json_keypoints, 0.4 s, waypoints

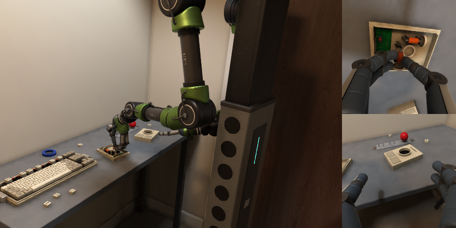R 289 -59 895, 94 -4 -34, -5 -100 -1, 111, tips 0 -65 145, 12 64 147, -12 64 147. L 408 189 845, 20 -1 -98, 98 -1 20, 8, tips 0 12 146, 12 -10 146, -12 -16 146. Base. Camera -537 1038 1417, 58 -76 -30, -78 -62 8
{"right": {"points": [176.4, -53.4, 935.3, 292.4, 7.0, 895.2, 285.9, -124.2, 894.1], "thumb": [0.0, -64.6, 145.3], "index": [11.5, 63.8, 146.7], "middle": [-11.5, 63.8, 146.7]}, "left": {"points": [383.9, 189.7, 962.1, 421.8, 188.4, 847.4, 394.2, 188.7, 841.7], "thumb": [0.0, 12.1, 145.7], "index": [11.5, -9.8, 146.5], "middle": [-11.5, -16.3, 146.4]}, "base": [0.0, 0.0, 0.000]}

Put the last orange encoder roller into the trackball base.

{"right": {"points": [176.4, -53.6, 935.2, 292.4, 6.9, 895.2, 286.0, -124.4, 893.9], "thumb": [0.0, -64.8, 145.3], "index": [11.5, 63.7, 146.9], "middle": [-11.5, 63.7, 146.9]}, "left": {"points": [383.6, 189.6, 956.3, 417.5, 188.4, 840.7, 397.9, 188.6, 836.7], "thumb": [0.0, 4.3, 142.9], "index": [11.5, -3.5, 144.2], "middle": [-11.5, -9.6, 144.6]}}
